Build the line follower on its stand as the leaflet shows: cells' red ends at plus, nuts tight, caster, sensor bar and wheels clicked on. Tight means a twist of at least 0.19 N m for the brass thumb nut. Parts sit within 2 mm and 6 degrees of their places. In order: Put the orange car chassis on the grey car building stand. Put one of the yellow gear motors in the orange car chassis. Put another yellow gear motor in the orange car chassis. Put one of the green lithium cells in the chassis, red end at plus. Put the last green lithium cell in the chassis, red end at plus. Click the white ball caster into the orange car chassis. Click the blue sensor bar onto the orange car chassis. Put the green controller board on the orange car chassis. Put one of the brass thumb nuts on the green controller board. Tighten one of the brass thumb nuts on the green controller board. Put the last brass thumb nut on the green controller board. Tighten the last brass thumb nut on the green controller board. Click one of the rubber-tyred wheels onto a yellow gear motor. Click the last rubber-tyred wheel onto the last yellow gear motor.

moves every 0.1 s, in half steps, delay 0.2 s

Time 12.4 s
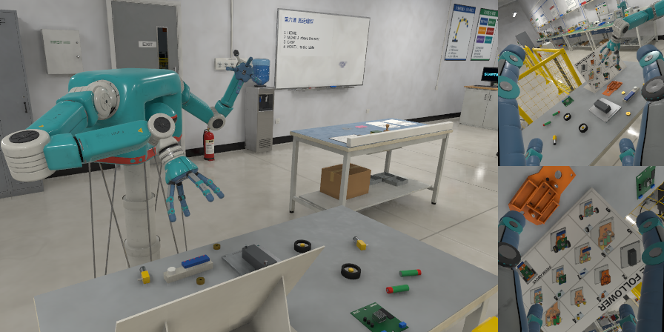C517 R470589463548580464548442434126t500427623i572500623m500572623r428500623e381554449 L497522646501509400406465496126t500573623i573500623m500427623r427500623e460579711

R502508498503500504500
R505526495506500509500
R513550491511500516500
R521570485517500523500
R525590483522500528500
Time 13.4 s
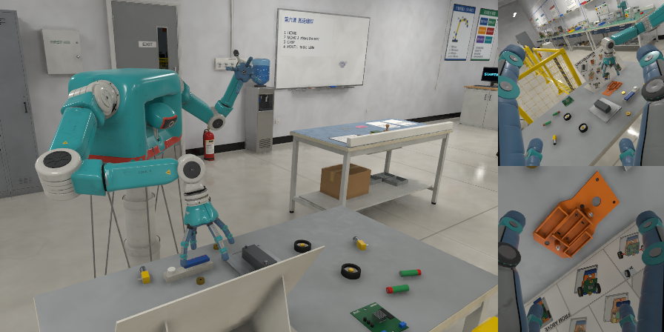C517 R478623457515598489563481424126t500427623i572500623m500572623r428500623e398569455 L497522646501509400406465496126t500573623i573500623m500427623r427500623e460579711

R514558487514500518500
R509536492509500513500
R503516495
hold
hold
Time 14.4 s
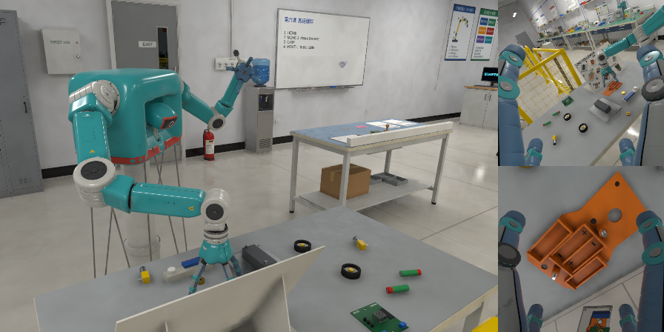C517 R482638454500600500564500423126t500427623i572500623m500572623r428500623e411574461 L497522646501509400407465496126t500573623i573500623m500427623r427500623e460579711

Ri516500491r484500491
Ri516500491r484500491
hold
Ri510500493r490500493
Ri508500494r492500494
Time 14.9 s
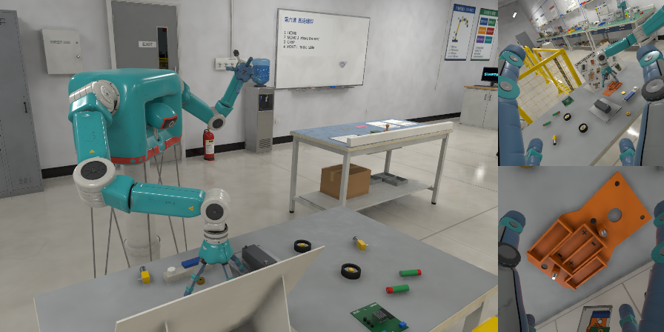C517 R482638454500600500564500423126t500427623i589500615m500572623r411500615e411574461 L497522646501509400407465496126t500573623i573500623m500427623r427500623e460579711

hold
hold
R498508498t500503501m500496502
R498522498t500511503i499500501m500484504r501500501
R496538499500502500500t500505500i501500499m500496500r499500499
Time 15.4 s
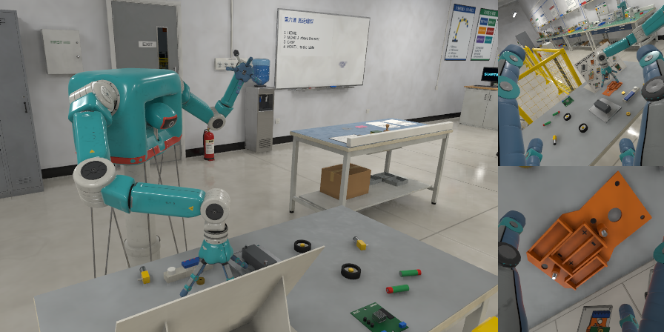C517 R482639454500600500564500423126t500428623i596500609m500572623r404500609e411574461 L497522646501509400406465496126t500573623i573500623m500427623r427500623e460579711

R496548499
R496548499t500499498i501500499m500503497r499500499
R498538500t500506501i499500500m500491501r500500499
R498526500t500501499i501500499m500499499r499500499
R498514500t500509501i500500499m500488502r500500499
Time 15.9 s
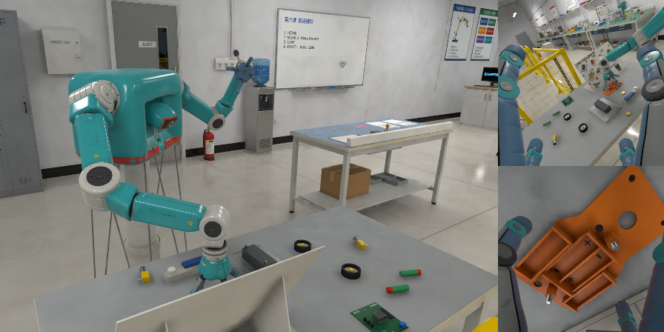C517 R481652453500600500563500423112t500436624i594500611m500562624r406500610e412579465 L497522646501509400407465496126t500573623i573500623m500427623r427500623e460579711

R500508500t500497499i503500497m500505499r497500497
R500504500
Rm500507498r497500497
Rr497500497
Rt500506500m500498499
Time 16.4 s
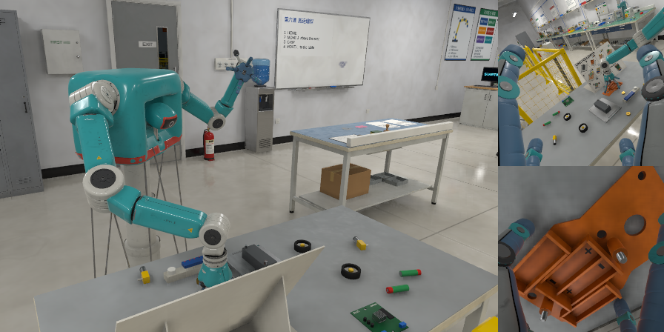C517 R481654453500600500563500423117t500435623i593500611m500565624r407500611e413580466 L497522646501509400407465496126t500573623i573500623m500427623r427500623e460579711

R498498500t500515500i503500497m500489500
Rt500513500m500488500
Rm500488500
Rt500498501m500496501
Rt500511501i502500498m500474499r498500499
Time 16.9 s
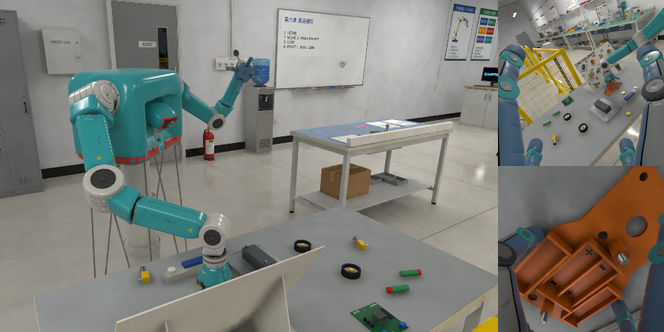C517 R481655453500600500563500423097t500446623i593500612m500556623r407500612e413580466 L497522646501509400407465496126t500573623i573500623m500427623r427500623e460579711

Rt500529497i499500500m500454490r501500501
Rt500539492i497500502m500445482r504500503
Rt500540491i496500503m500448482r506500504
Rt500544487i497500502m500445477r506500504
Rt500542489m500445479r506500504
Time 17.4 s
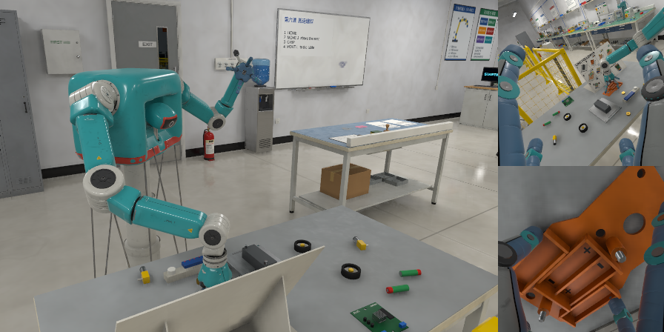C517 R481655453500600500563500423093t500446624i586500617m500552624r412500615e413580466 L497522646501509400407465496126t500573623i573500623m500427623r427500623e460579711

Rt500538491i499500500m500448482r506500504
Rt500535493m500451484r506500503
R500494500t500532494m500454487r506500503
R498488500t500530495m500456488r505500503
R498478500t500529495m500457489r505500503
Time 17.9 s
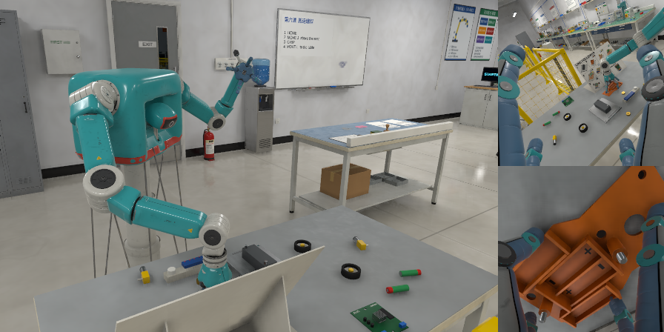C517 R481654453500600500563500423093t500446623i581500620m500553623r420500620e413580466 L497522646501509400407465496126t500573623i573500623m500427623r427500623e460579711

R499462504497498496500t500529496m500458490
R502448508494494493500t500528496m500459490r502500501
R506440517490486484500
R510438529485478475500t500537492m500450484
R515438542476468464500t500542489m500445479
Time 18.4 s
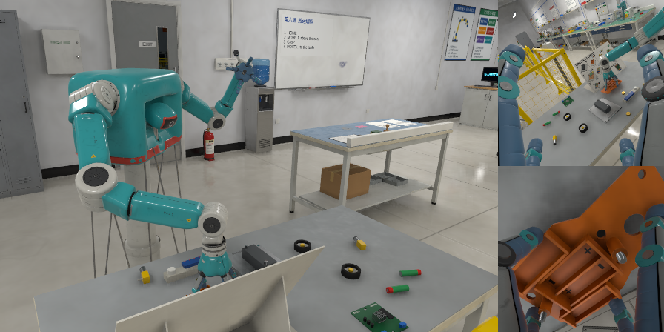C517 R483643456509599494569490428093t500446623i580500620m500553623r424500622e408578462 L497522646501509400407465496126t500573623i573500623m500427623r427500623e460579711

R520440549469464459500m500444478e451486479
R523444554463462459500t500542488m500444477
R527448560462458463500
R533458571464452473500
R539468580466446485500
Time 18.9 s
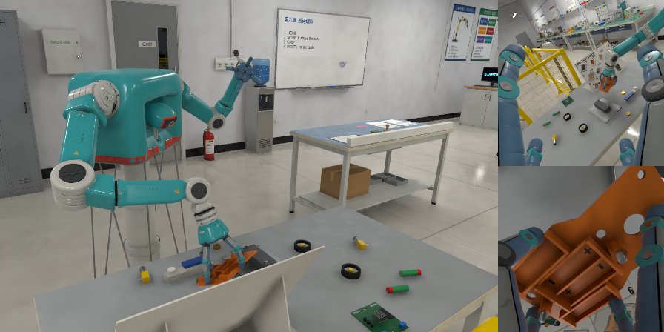C517 R489630468544587476577450461093t500446623i580500620m500552623r424500622e397575458 L497522646501509400407465496126t500573623i573500623m500427623r427500623e460579711

R544482587469442500500
R546492586475440515500
R542500577484444532500
R538506566490450543500
R534510556498458551500
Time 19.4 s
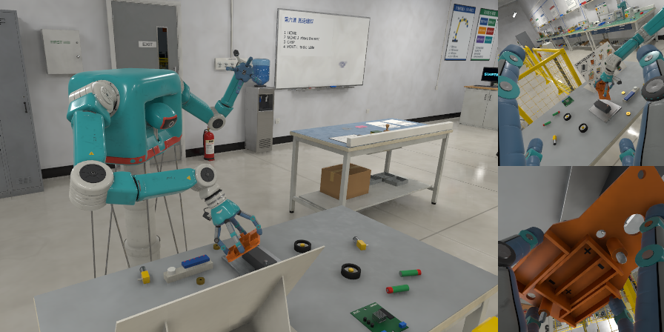C517 R501627490551584483586451517093t500446623i580500620m500552623r424500622e412575462 L497522646501509400406465496126t500573623i573500623m500427623r427500623e460579711

R531512551503462555500
R528514547507464552500
R525518542508466547500
R517520533507474535500
R511520522507482523500
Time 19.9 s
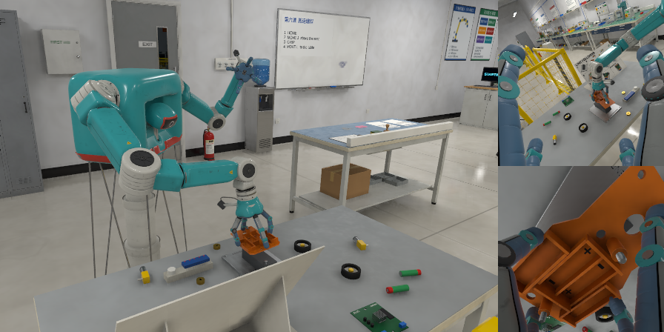C517 R509632504511599497587492549093t500446623i580500620m500552623r424500622e437570476 L497522646501509400407465496126t500573623i573500623m500427623r427500623e460579711

R504518509
R500512502500498502500
hold
R498498500
hold
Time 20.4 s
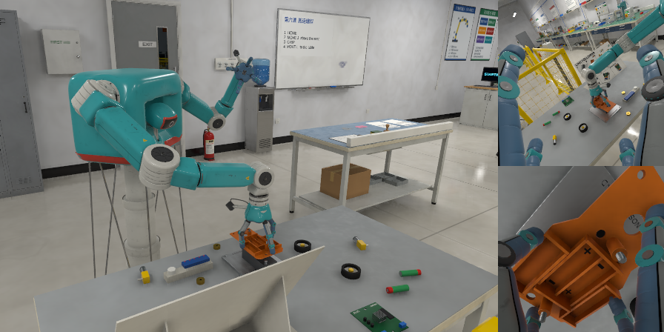C517 R510637507500600500583500556093t500446623i580500620m500552623r424500622e443571482 L497522646501509400407465496126t500573623i573500623m500427623r427500623e460579711

hold
R498498500
R498502498
R498506498
R498508498
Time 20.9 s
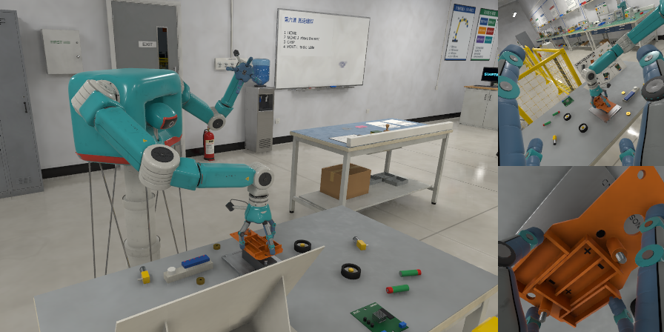C517 R510638507500600500583500556093t500446623i580500620m500552623r424500622e443571483 L497522646501509400407465496126t500573623i573500623m500427623r427500623e460579711

R500508498500502500500
hold
R500500500
R498502500
R498506500
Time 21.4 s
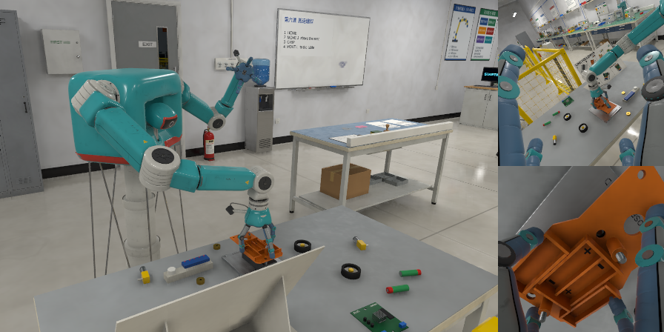C517 R510640506500600500584500555093t500446623i580500620m500552623r424500622e443572483 L497522646501509400407465496126t500573623i573500623m500427623r427500623e460579711

R498506500
R498506500
R498506500
hold
R498498500
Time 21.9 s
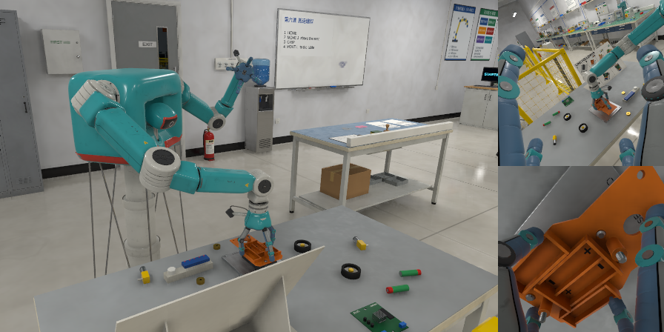C517 R510643506500600500584500555093t500446623i580500620m500552623r423500622e443573484 L497522646501509400407465496126t500573623i573500623m500427623r427500623e460579711

hold
hold
R500496500t500535493m500452486
Rt500514500i501500499m500480499
Rt500499500i501500500m500501500
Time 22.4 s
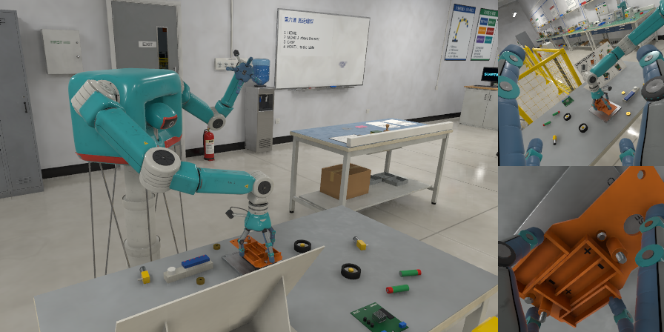C517 R510644506500600500584500555093t500446623i581500620m500552623r423500622e443573485 L497522646501509400407465496126t500573623i573500623m500427623r427500623e460579711

Rt500498500m500502500
R498496500t500498500m500503500
Rt500497500m500503500
Rt500493500i507500495m500508500r491500495
Ri508500494r486500492
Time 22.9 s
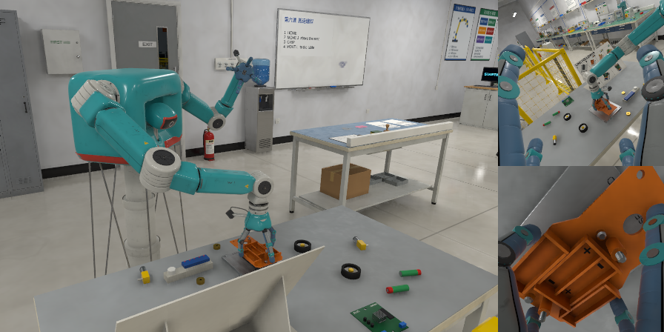C517 R510643506500600500584500555100t500442623i581500620m500556623r423500622e443573485 L497522646501509400407465496126t500573623i573500623m500427623r427500623e460579711

Rt500497500i508500494r486500491
Rt500499500i510500493r489500491
Ri508500494r493500495
Ri506500495r494500495
Ri503500497
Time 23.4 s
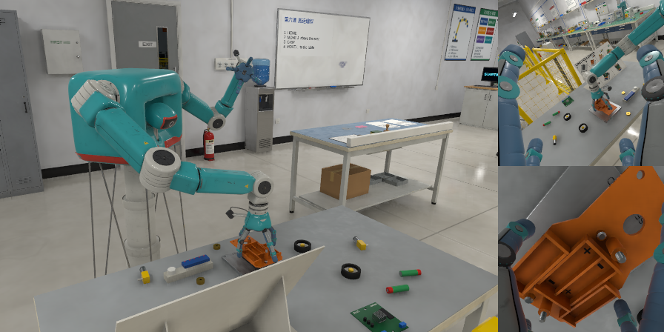C517 R510643506500600500584500555113t500437624i593500612m500563623r408500612e443573485 L497522646501509400407465496126t500573623i573500623m500427623r427500623e460579711

R498488500i502500498
R496480501
R487468499499500496500
R472462493498502490500
R447462489494502481500
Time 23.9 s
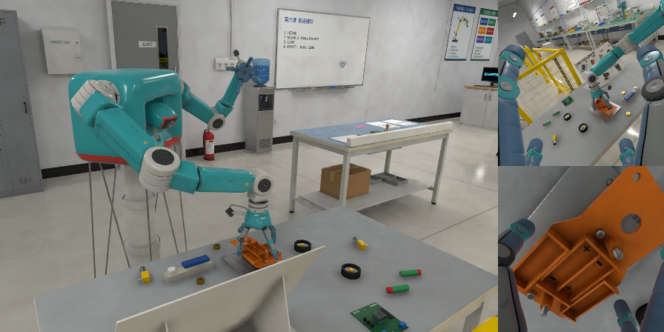C517 R508639506502600500584498555113t500437624i596500609m500563623r404500609e442572482 L497522646501509400407465496126t500573623i573500623m500427623r427500623e460579711

R423466485492504473500t500502500m500498500
R402474479494506469500t500504500m500494501
R389480478493506467500t500501500m500499500
R388486480492506473500t500508500m500492500
R392488481494506481500t500507501i499500501m500490501r501500501e400478453
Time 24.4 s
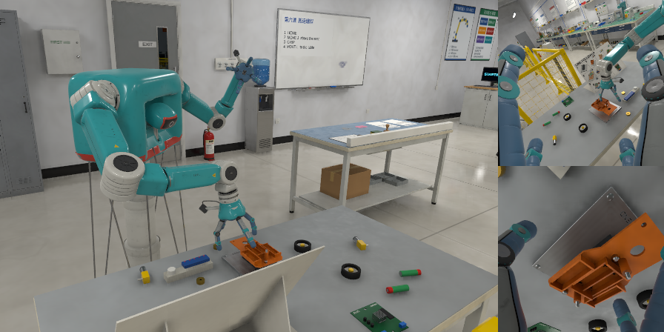C517 R485632500528596492583480552107t500439624i596500609m500560624r404500609e417572462 L497522646501509400406465496126t500573623i573500623m500427623r427500623e460579711

R398492480496506493500t500499499i501500500m500501499r499500500
R402496479498504500500t500504499m500496499
R402500479500506508500t500508499m500491499
R399500478503506514500t500510500
R395504477506506521500t500509500m500488500
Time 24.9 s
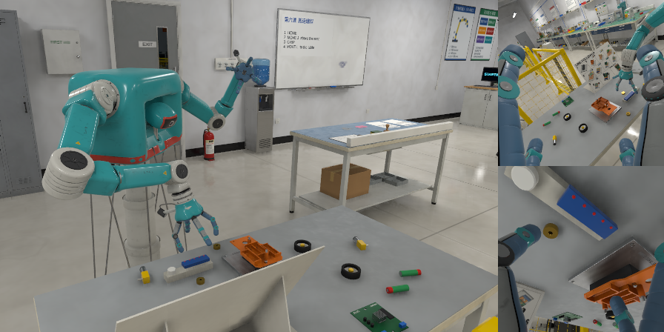C517 R461632495531594488585478548092t500447623i596500609m500552623r404500609e394565453 L497522646501509400406465496126t500573623i573500623m500427623r427500623e460579711

R393506475512506526500t500507500m500488500
R397508476514506530500m500488500
R407508476514506530500t500505500m500488500
R431506484511504524500t500511500m500488500
R455504489508502517500t500512500m500495500
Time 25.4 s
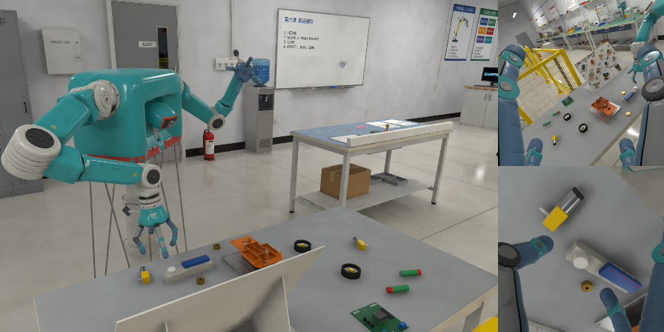C517 R431634488506600497591496542061t500459623i595500610m500533623r405500610e380549448 L496522646501509400406465496126t500573623i573500623m500427623r427500623e460579711

R476500495t500512500m500495500
R491498498t500507498i501500499m500488496r500500499
Rt500515494i498500501m500473488r502500501
Rt500502500i501500499m500499500r499500499
Rt500509498i501500499m500492497r499500499
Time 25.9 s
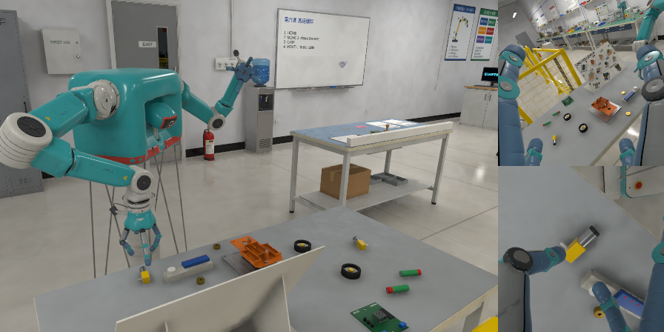C517 R427635488501600500591500541031t500474621i594500610m500518620r407500611e378546448 L497522646501509400406465496126t500573623i573500623m500427623r427500623e460579711

R500506498t500496503i503500497m500514506r494500495
R500520498i503500497r497500497
R502538498500498502500r497500497
R501554496i502500498r497500497
R501554496500498500500r498500498
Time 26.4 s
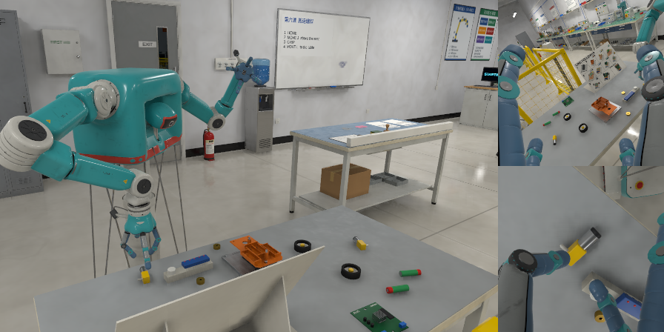C517 R427640487500600500591500542036t500475623i592500612m500524623r407500611e378550448 L496522646501509400406465496126t500573623i573500623m500427623r427500623e460579711

R500546498i504500496r498500498
R500532500r498500498
R500518500r498500498
R500506500r498500498
R498500500
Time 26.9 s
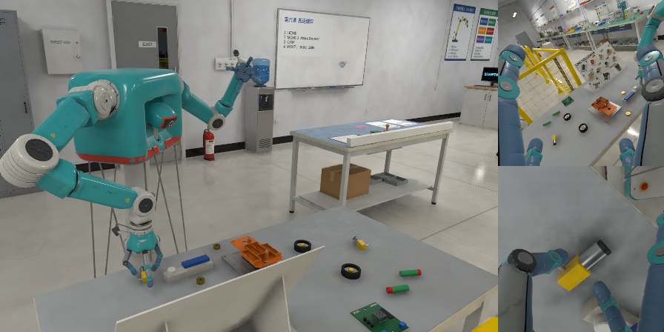C517 R427651487500600500591500542038t500475623i592500612m500526623r408500612e379559450 L497522646501509400406465496126t500573623i573500623m500427623r427500623e460579711

Rr498500498
Rt500502500m500497500r495500496
Rt500504500m500495500
R500498500t500504500m500495500
Rt500504500m500495500r497500497
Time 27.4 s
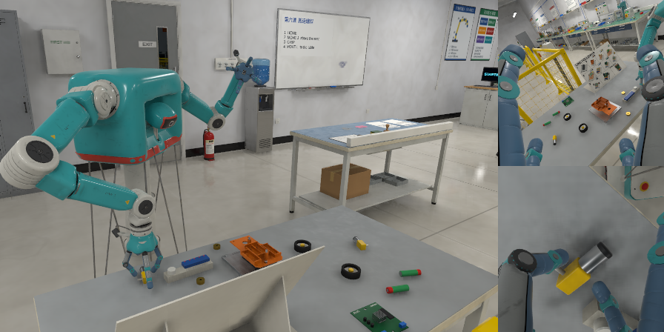C517 R427652487500600500591500542034t500476623i592500612m500524623r407500611e379559450 L497522646501509400406465496126t500573623i573500623m500427623r427500623e460579711

Rt500504500m500495500
Rt500504500m500495500
Rt500504500m500494500
Rt500504500m500494499
Rt500504500m500494499
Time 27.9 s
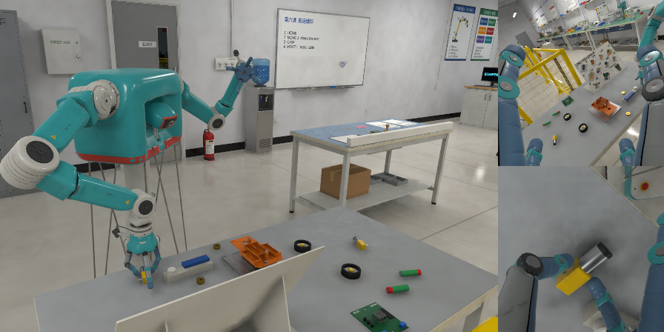C517 R427652487500600500591500542021t500482623i592500612m500517624r406500611e379559450 L497522646501509400406465496126t500573623i573500623m500427623r427500623e460579711

Rt500504500m500494500
Rt500509495i503500497m500486492r498500498
Rt500521485i501500499m500469476r501500500
Rt500531475i498500501m500460458r503500502
Rt500531475i496500503m500461459r504500503
Ri496500503m500461460r503500503
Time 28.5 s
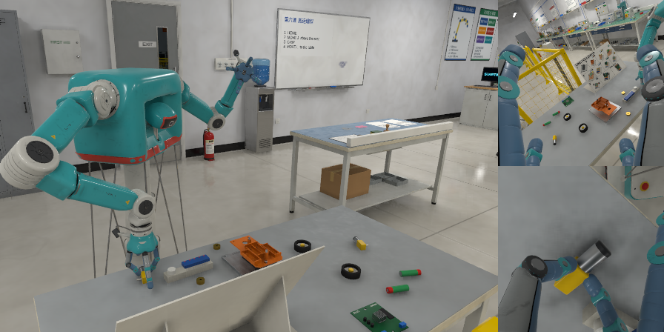C517 R427652487500600500591500542012t500486622i591500613m500512622r410500614e379559450 L497522646501509400406465496126t500573623i573500623m500427623r427500623e460579711

Ri498500502r502500501
Ri499500501r501500501
R500496500r502500501
R500490500r504500502
R500480500
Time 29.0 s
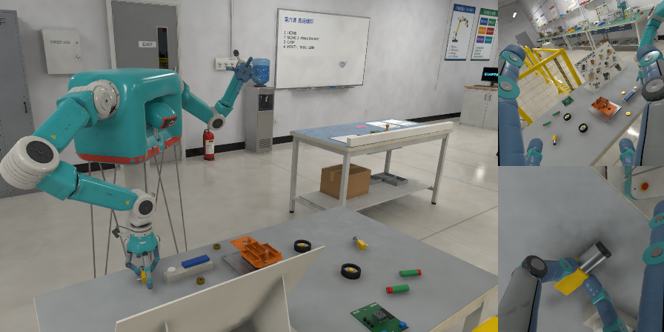C517 R427652487500600500591500542012t500486622i585500617m500512622r415500617e379559450 L497522646501509400406465496126t500573623i573500623m500427623r427500623e460579711

R502464502499500496500r504500502
R511450502496498493500i499500500r504500502
R527440505490498484500r505500502
R548434506484498471500
R569434510477496460500r504500502
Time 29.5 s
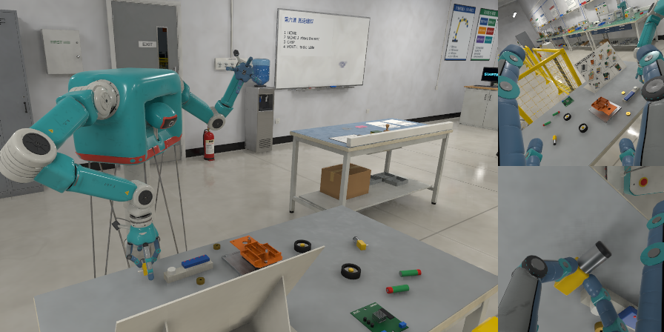C517 R431642487506600496590496543012t500486622i583500619m500512622r421500620e379553449 L496522646501509400406465496126t500573623i573500623m500427623r427500623e460579711

R586436513474496452500
R597446515476496454500
R603458514481494459500e539548512
R611472514490494469500
R617484513498494482500
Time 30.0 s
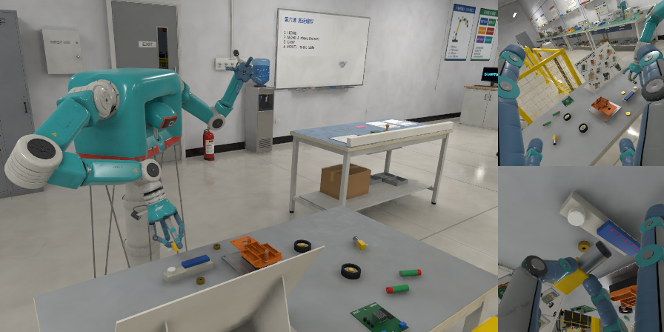C517 R455627490544587478581471550012t500486622i580500620m500512622r425500622e384561451 L496522646501509400406465496126t500573623i573500623m500427623r427500623e460579711

R617494513504492499500
R613502512507492515500
R606506511512494530500
R600508510515496544500
R590510510516496550500
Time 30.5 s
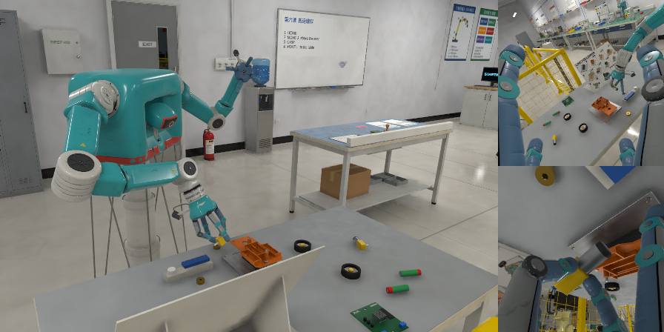C517 R486627493541590484580472554012t500486622i580500620m500512622r425500622e408569457 L497522646501509400406465496126t500573623i573500623m500427623r427500623e460579711

R582512510516496550500
R563516507512498540500
R544520505510498529500
R523520501506500517500
R508516498
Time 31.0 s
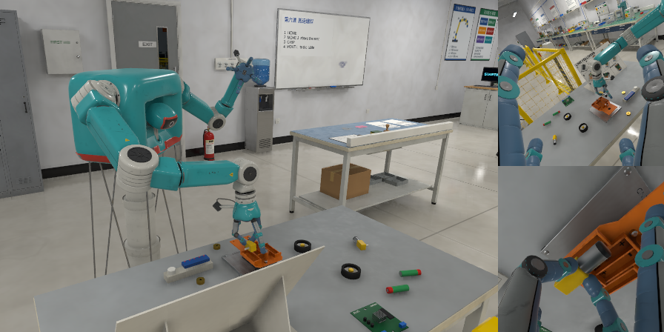C517 R505632496503600498584498554012t500486622i580500620m500512622r425500622e436568473 L497522646501509400407465496126t500573623i573500623m500427623r427500623e460579711

R500508498500500500500
hold
hold
hold
R498498500500500500500
R498502500505500503500
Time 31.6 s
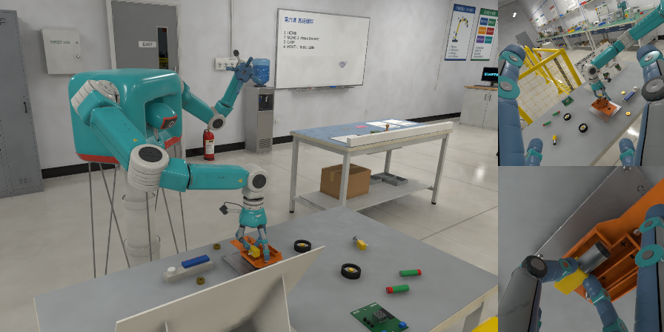C517 R506635496500600499584500554012t500486622i580500620m500512622r425500622e438569475 L497522646501509400407465496126t500573623i573500623m500427623r427500623e460579711

R496506501509500506500
R498506498
R500504498
R502500500
R502498500
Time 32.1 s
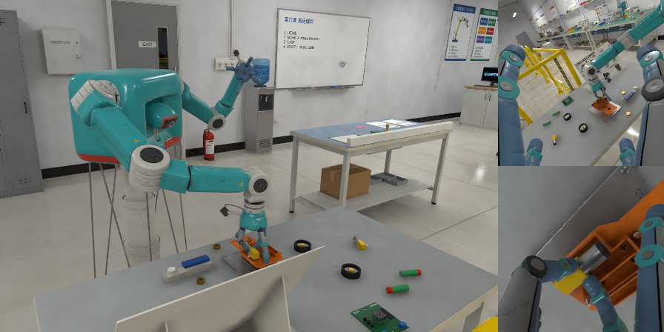C517 R506637496497600503584500554012t500486622i580500620m500512622r425500622e438570476 L497522646501509400407465496126t500573623i573500623m500427623r427500623e460579711

hold
R500498500
R500502500
R498506500
R496508503495500497500
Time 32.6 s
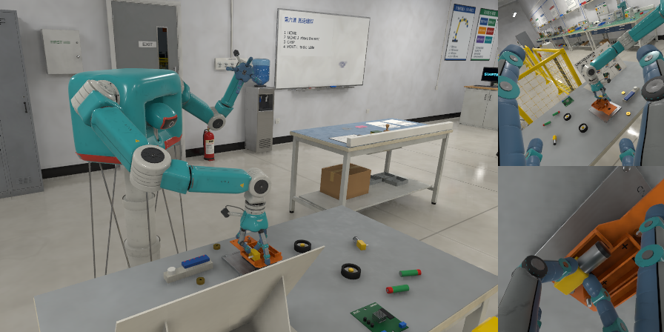C517 R506638495498600503584500554012t500486622i580500620m500512622r425500622e439570477 L497522646501509400407465496126t500573623i573500623m500427623r427500623e460579711

R496506503491500494500
R496502503
hold
hold
hold
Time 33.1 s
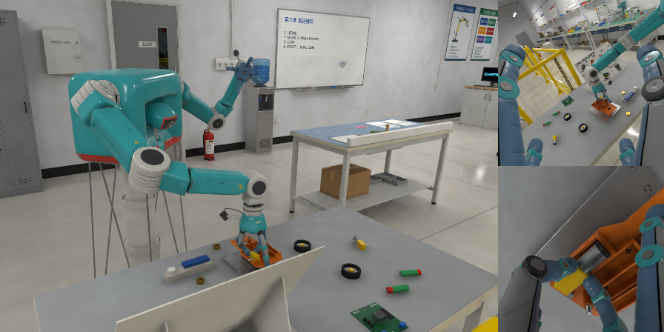C517 R506640496500600499584500554012t500486622i580500620m500512622r425500622e438571477 L497522646501509400407465496126t500573623i573500623m500427623r427500623e460579711

Rt500517490i502500499m500476484
Rt500500501i501500500m500499500
Rt500499500m500501500
Rt500497500m500502500
Rt500497499m500503499
Rt500493500i504500497m500508500r494500497
Rt500493500i509500494m500509500r488500494
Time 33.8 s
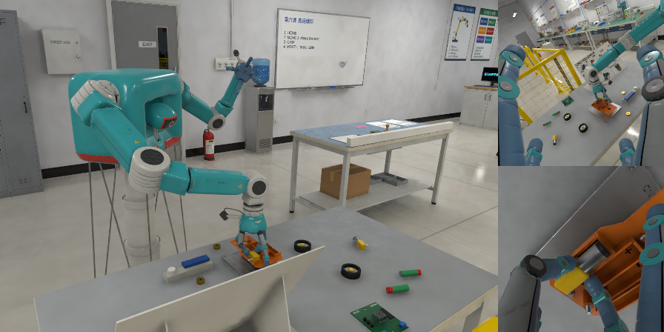C517 R506640496500600499584500554019t500483622i581500620m500515623r425500622e438571477 L497522646501509400407465496126t500573623i573500623m500427623r427500623e460579711

Rt500496501i511500492m500507501r488500493
Ri511500492r489500493
Ri507500494r494500495
Ri506500495r494500495
Ri503500497r495500496
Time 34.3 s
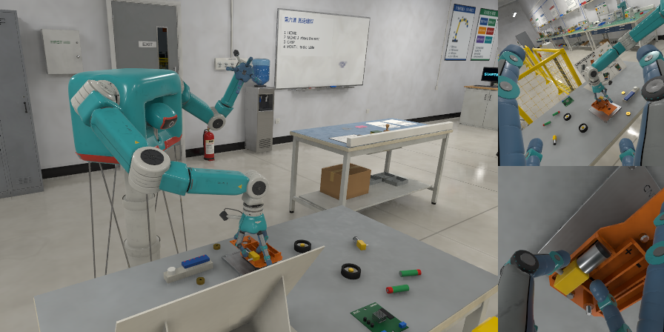C517 R506640496500600499584500554032t500477623i591500613m500523623r413500616e438571477 L497522646501509400407465496126t500573623i573500623m500427623r427500623e460579711

R498492500i503500497
R498484500
R498470500499498496500r496500497
R496454503498496490500
R493442507496492480500
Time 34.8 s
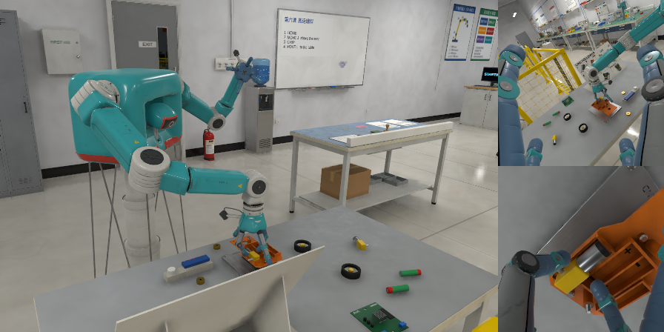C517 R506638496500600499584500554033t500477623i595500609m500523623r410500614e437570476 L497522646501509400407465496126t500573623i573500623m500427623r427500623e460579711

R490432512494486469500r497500497
R487428517489482457500r497500497
R486428519485480448500r497500497
R484432522483480448500e449482460
R486436521484482452500
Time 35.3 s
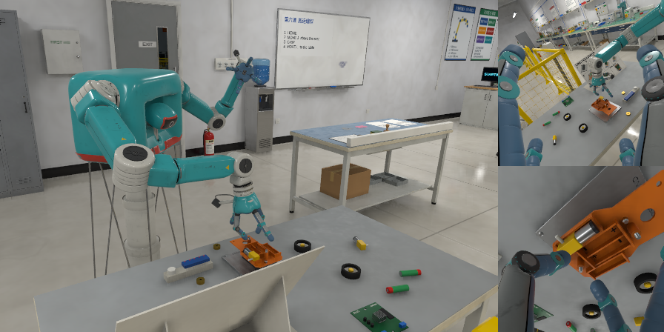C517 R504620499534594492572479566033t500477623i596500609m500523623r408500612e426565464 L497522646501509400407465496126t500573623i573500623m500427623r427500623e460579711

R491450518486486462500
R492466512491490475500
R495478505493494485500
R498490502
hold
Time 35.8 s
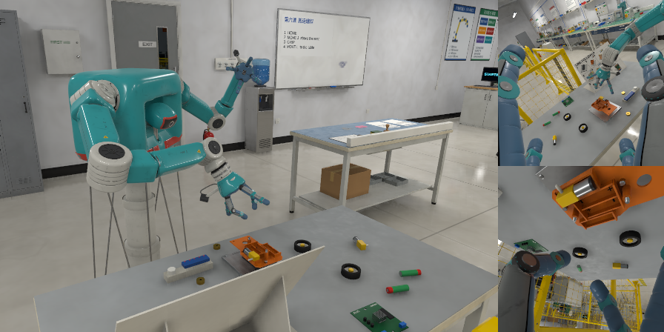C517 R503609503561579488556468576033t500477623i596500609m500523623r408500612e418563459 L497522646501509400406465496126t500573623i573500623m500427623r427500623e460579711

hold
hold
B502500502
R498496500 B509500507
B518500515
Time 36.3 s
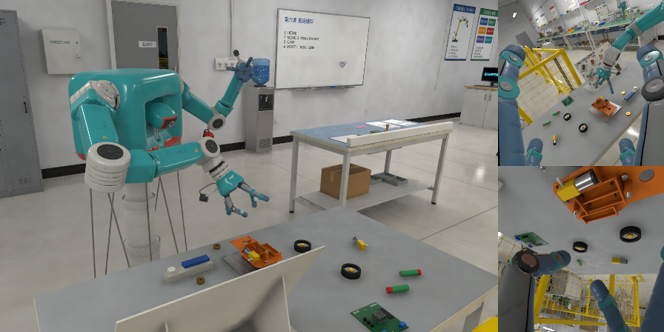C517 R503608503562578488555468577033t500477623i596500609m500523623r408500612e419564459 L497522646501509400406465496126t500573623i573500623m500427623r427500623e461579711

B527501524
R506500501 L508500500 B537501531
B545501537
R502498500 B552503541
B559504546
